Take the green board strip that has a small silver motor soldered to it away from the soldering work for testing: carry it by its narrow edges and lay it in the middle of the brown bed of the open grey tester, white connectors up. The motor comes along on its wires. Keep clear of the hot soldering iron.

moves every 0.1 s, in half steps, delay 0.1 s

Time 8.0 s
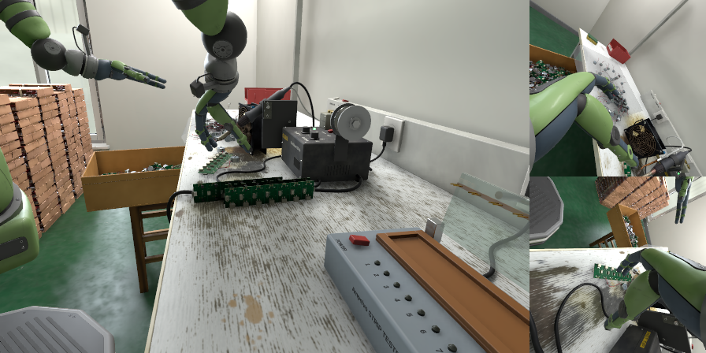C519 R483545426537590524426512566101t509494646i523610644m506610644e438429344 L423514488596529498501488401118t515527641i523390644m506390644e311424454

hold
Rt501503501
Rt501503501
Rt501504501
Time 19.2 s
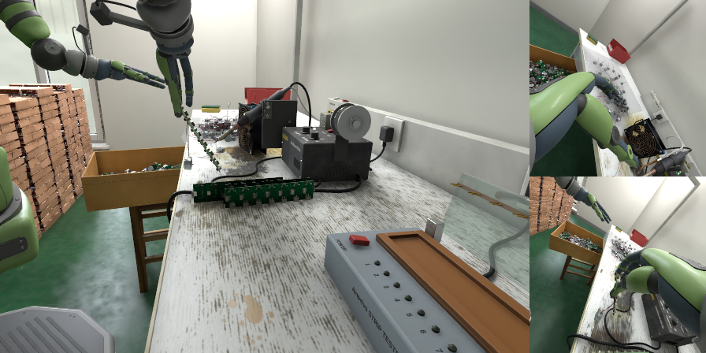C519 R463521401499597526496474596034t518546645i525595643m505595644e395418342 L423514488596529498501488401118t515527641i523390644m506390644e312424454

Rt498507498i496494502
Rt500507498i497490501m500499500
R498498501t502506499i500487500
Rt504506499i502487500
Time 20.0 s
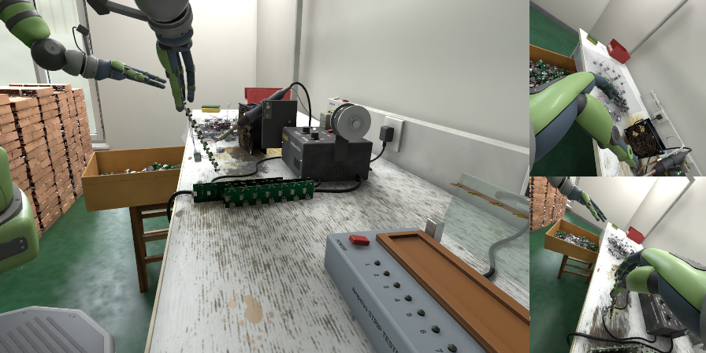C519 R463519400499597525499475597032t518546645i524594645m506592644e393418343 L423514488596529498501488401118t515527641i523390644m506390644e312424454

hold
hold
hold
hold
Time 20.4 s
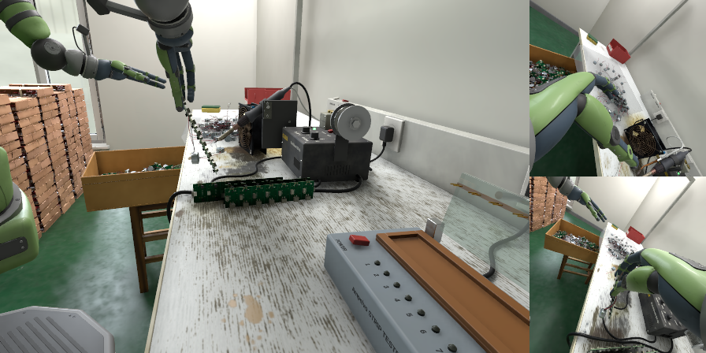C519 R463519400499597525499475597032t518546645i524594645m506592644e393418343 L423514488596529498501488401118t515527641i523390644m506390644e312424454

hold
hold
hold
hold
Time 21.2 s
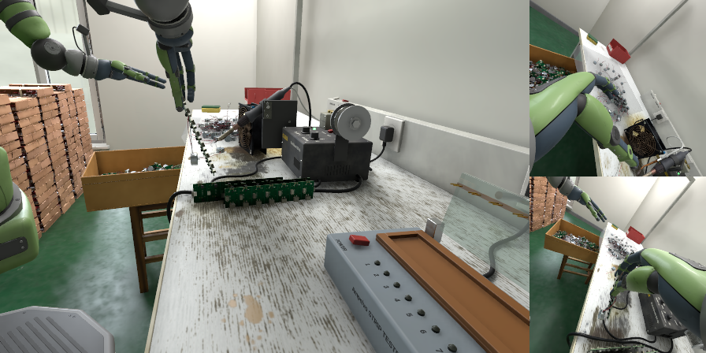C519 R463519400499597525499475597032t518546645i524594645m506592644e393418343 L423514488596529498501488401118t515527641i523390644m506390644e312424454

hold
hold
hold
hold
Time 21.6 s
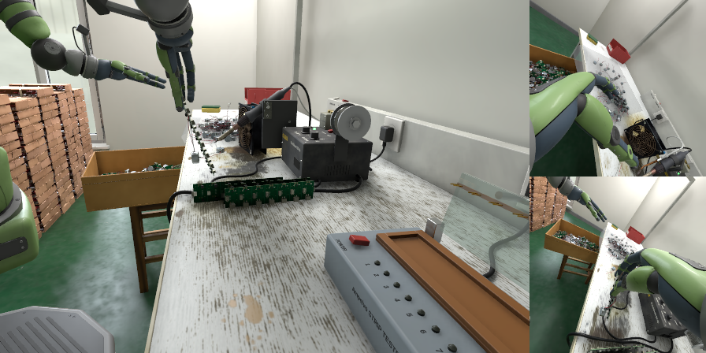C519 R463519400499597525499475597032t518546645i524594645m506592644e393418343 L423514488596529498501488401118t515527641i523390644m506390644e312424454

hold
hold
hold
hold
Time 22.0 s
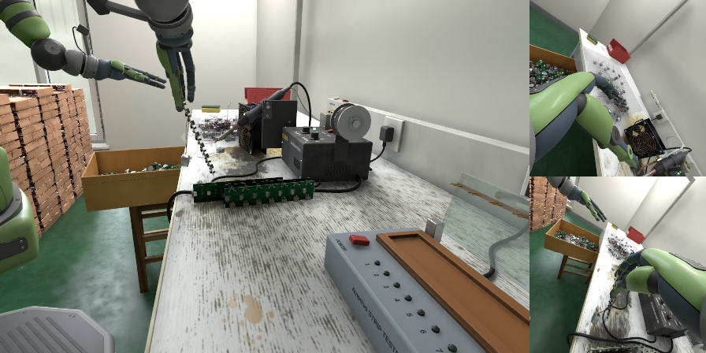C519 R463519400499597525499475597032t518546645i524594645m506592644e393418343 L423514488596529498501488401118t515527641i523390644m506390644e312424454

hold
hold
hold
hold
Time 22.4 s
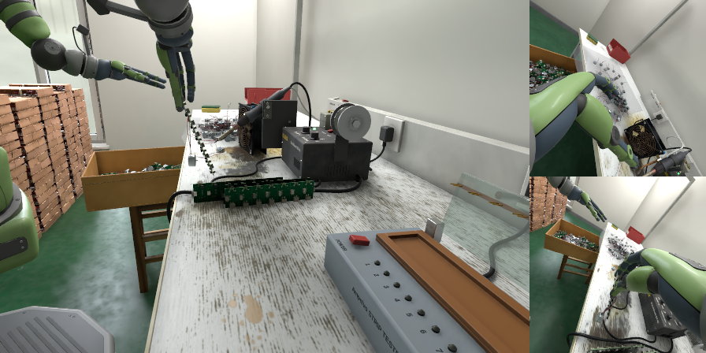C519 R463519400499597525499475597032t518546645i524594645m506592644e393418343 L423514488596529498501488401118t515527641i523390644m506390644e312424454

hold
hold
hold
hold
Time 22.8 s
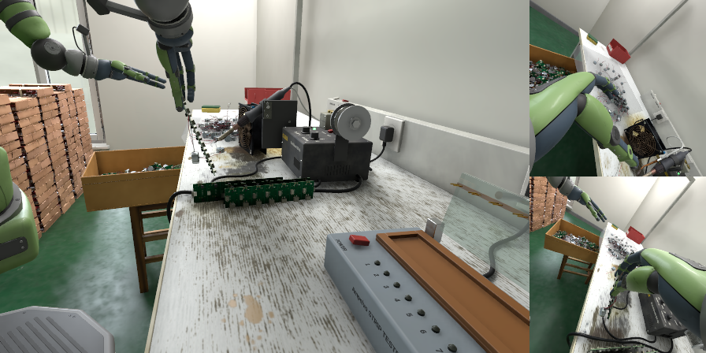C519 R463519400499597525499475597032t518546645i524594645m506592644e393418343 L423514488596529498501488401118t515527641i523390644m506390644e312424454

hold
hold
hold
hold
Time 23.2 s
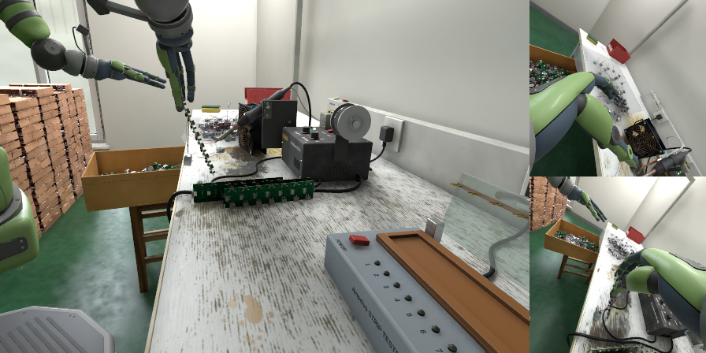C519 R463519400499597525499475597032t518546645i524594645m506592644e393418343 L423514488596529498501488401118t515527641i523390644m506390644e312424454

hold
hold
hold
hold
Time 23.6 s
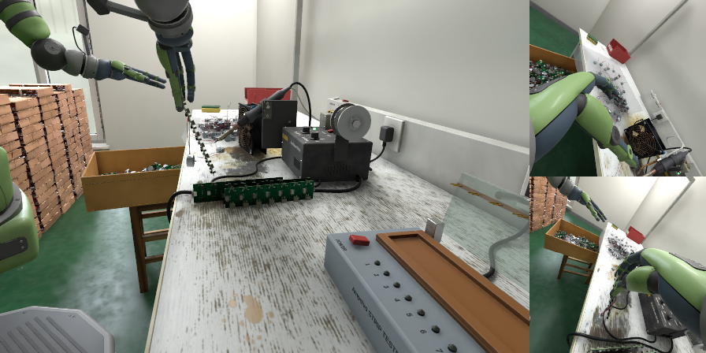C519 R463519400499597525499475597032t518546645i524594645m506592644e393418343 L423514488596529498501488401118t515527641i523390644m506390644e312424454

hold
hold
hold
hold
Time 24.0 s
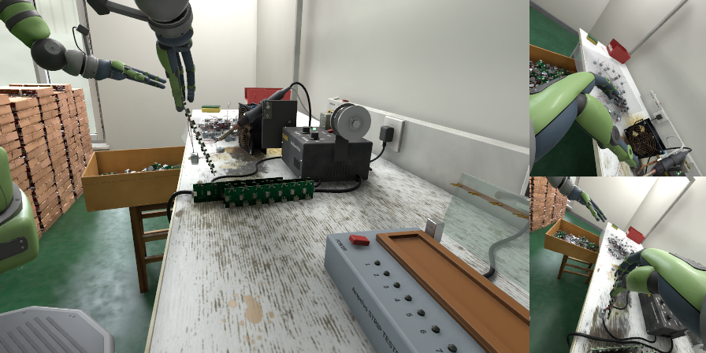C519 R463519400499597525499475597032t518546645i524594645m506592644e393418343 L423514488596529498501488401118t515527641i523390644m506390644e312424454

hold
hold
hold
hold
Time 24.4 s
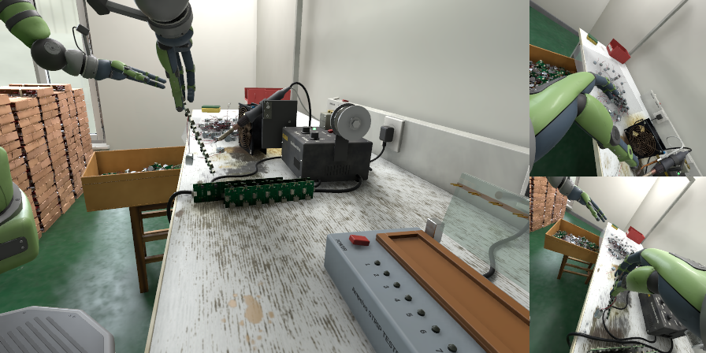C519 R463519400499597525499475597032t518546645i524594645m506592644e393418343 L423514488596529498501488401118t515527641i523390644m506390644e312424454

hold
hold
hold
hold
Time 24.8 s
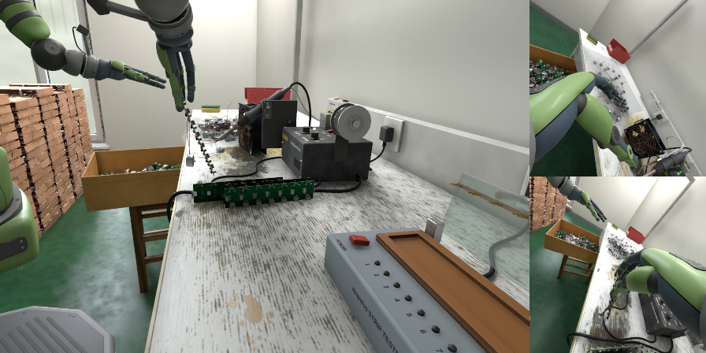C519 R463519400499597525499475597032t518546645i524594645m506592644e393418343 L423514488596529498501488401118t515527641i523390644m506390644e312424454

hold
hold
hold
hold
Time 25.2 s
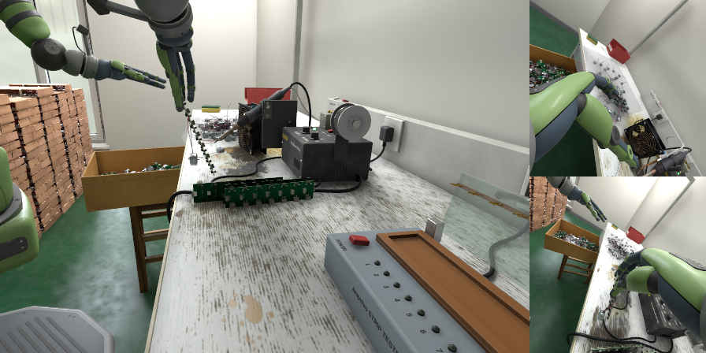C519 R463519400499597525499475597032t518546645i524594645m506592644e393418343 L423514488596529498501488401118t515527641i523390644m506390644e312424454

hold
hold
hold
hold
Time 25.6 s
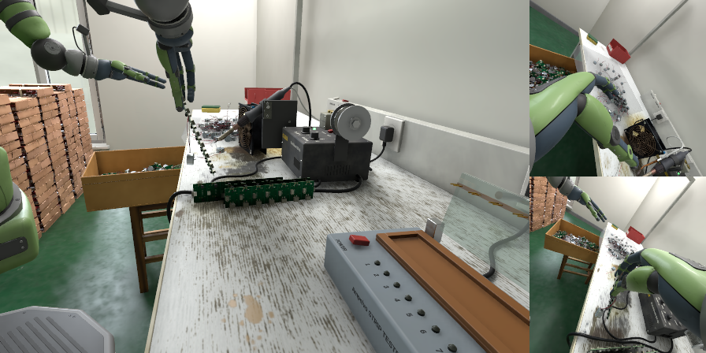C519 R463519400499597525499475597032t518546645i524594645m506592644e393418343 L423514488596529498501488401118t515527641i523390644m506390644e312424454

hold
hold
hold
hold
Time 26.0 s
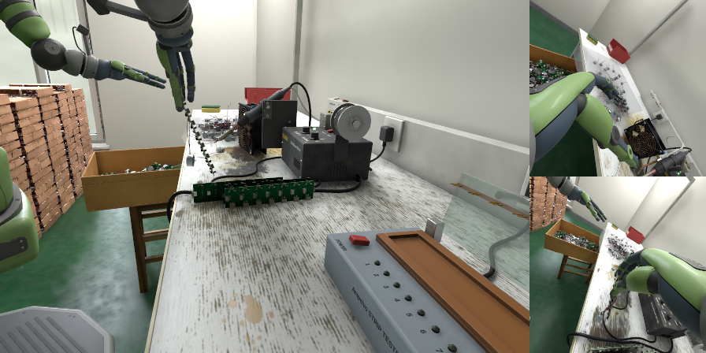C519 R463519400499597525499475597032t518546645i524594645m506592644e393418343 L423514488596529498501488401118t515527641i523390644m506390644e312424454

hold
hold
hold
hold
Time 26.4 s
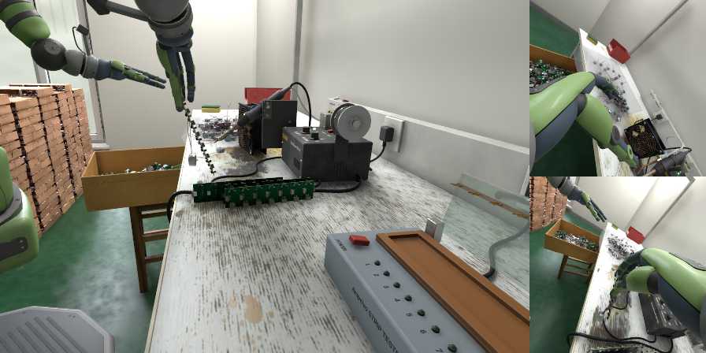C519 R463519400499597525499475597032t518546645i524594645m506592644e393418343 L423514488596529498501488401118t515527641i523390644m506390644e312424454

hold
hold
hold
hold
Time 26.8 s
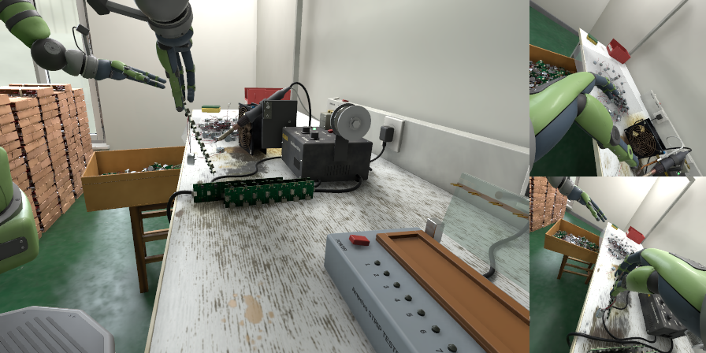C519 R463519400499597525499475597032t518546645i524594645m506592644e393418343 L423514488596529498501488401118t515527641i523390644m506390644e312424454

hold
hold
hold
hold
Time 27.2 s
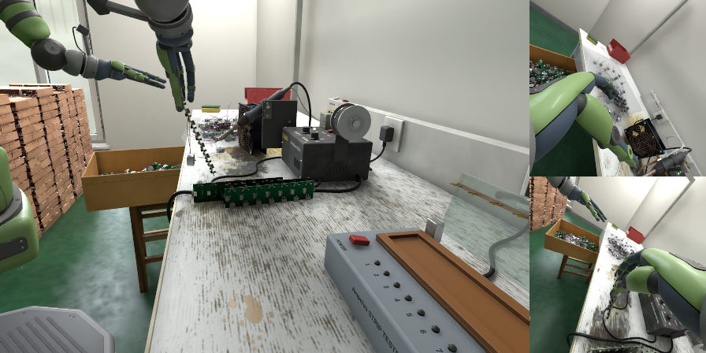C519 R463519400499597525499475597032t518546645i524594645m506592644e393418343 L423514488596529498501488401118t515527641i523390644m506390644e312424454

hold
hold
hold
hold
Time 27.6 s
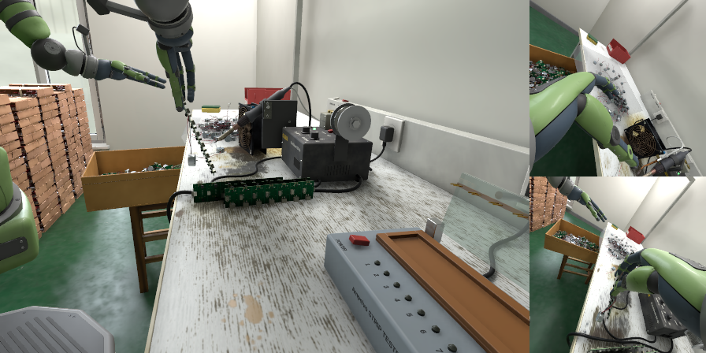C519 R463519400499597525499475597032t518546645i524594645m506592644e393418343 L423514488596529498501488401118t515527641i523390644m506390644e312424454

hold
hold
hold
hold
